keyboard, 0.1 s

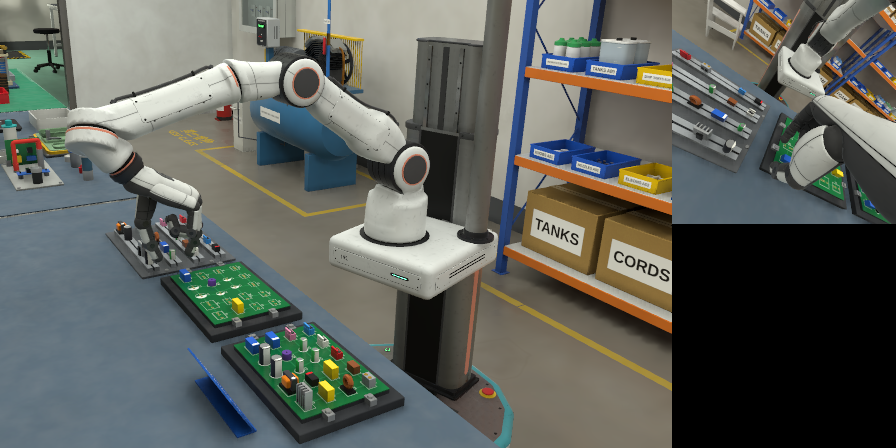R -312 531 1264, 1 100 1, 87 -1 48, 26, tips 21 34 176, 22 99 178, 9 63 100, -14 58 89, -30 56 81. Base. Camera 605, 1 35 94, 100 -3 0

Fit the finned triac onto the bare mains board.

> a15 w17 middle 0 1 1 little 0 0 2
